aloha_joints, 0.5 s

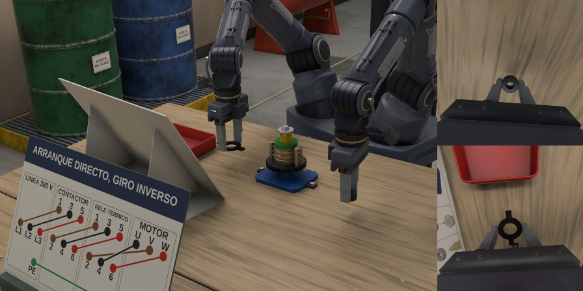R joints -18 46 11 80 -29 67 -63, 514 -25 65, 0 0 -100, -97 -23 0, 53. L joints 4 28 -14 90 -15 58 -76, 482 358 54, 1 0 -100, 92 39 1, 35. Torso joints 475. Base. Camera 1456 1233 759, -53 -74 -41, -79 60 -6
[0.070, 0.481, -0.252, 1.571, -0.256, 1.007, -1.334, 0.32, -0.309, 0.807, 0.198, 1.390, -0.500, 1.167, -1.093, 0.48, 0.475, 0.000, 0.000, 0.000]

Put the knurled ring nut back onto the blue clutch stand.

[-0.157, 0.413, -0.448, 1.508, -0.183, 1.166, -0.344, 0.22, -0.113, 0.700, 0.191, 1.322, -0.485, 1.265, -1.353, 0.40, 0.475, 0.000, 0.000, 0.000]
